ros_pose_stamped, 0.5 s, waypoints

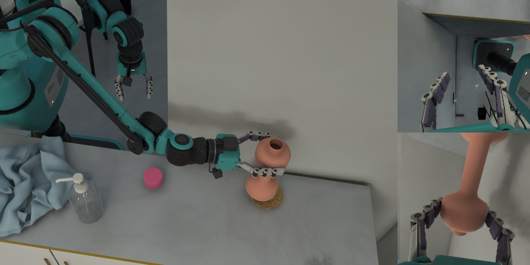R 869 -369 219, 98 17 -12, -18 98 0, 90. L 437 -133 114, 0 1 -100, -96 -26 0, 72. Camera 691 -1017 1156, -3 59 -81, 99 12 5
right_pose: {position: {x: 0.8693, y: -0.3685, z: 0.2192}, orientation: {x: -0.067, y: 0.747, z: 0.056, w: 0.659}}
right_gripper: {position: 0.0900}
left_pose: {position: {x: 0.4366, y: -0.1326, z: 0.1141}, orientation: {x: -0.795, y: 0.606, z: 0.002, w: 0.003}}
left_gripper: {position: 0.0722}

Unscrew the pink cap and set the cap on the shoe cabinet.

right_pose: {position: {x: 0.8919, y: -0.3661, z: 0.2148}, orientation: {x: -0.062, y: 0.745, z: 0.050, w: 0.662}}
right_gripper: {position: 0.0788}
left_pose: {position: {x: 0.4365, y: -0.1325, z: 0.1141}, orientation: {x: -0.795, y: 0.607, z: 0.002, w: 0.003}}
